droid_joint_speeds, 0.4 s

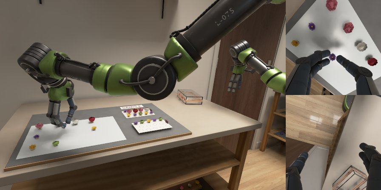R joints -5 16 106 -38 -103 -125, 559 -246 124, -1 0 -100, -42 91 0, 123, tips 0 -71 145, 12 70 146, -12 70 146. L joints 56 37 63 41 -103 89, 472 670 65, 1 0 -100, 73 -68 0, 14, tips 0 16 145, 12 -16 147, -12 -15 147. Torso joints 627. Base. Camera -140 607 337, 90 -35 -28, -35 -94 4

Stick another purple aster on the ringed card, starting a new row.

[0.00, 0.00, 0.00, 0.00, 0.00, 0.00, 0.02, 0.000, 0.000, 0.000, 0.000, 0.000, 0.000, 0.000, 0.000, 0.000, -0.22, -0.53, 0.85, 0.07, -0.30, 0.18, 1.00, 0.000, 0.000, 0.000, 0.000, 0.000, 0.000, 0.000, 0.000, 0.000, 0.000, 0.000, 0.000, 0.000]
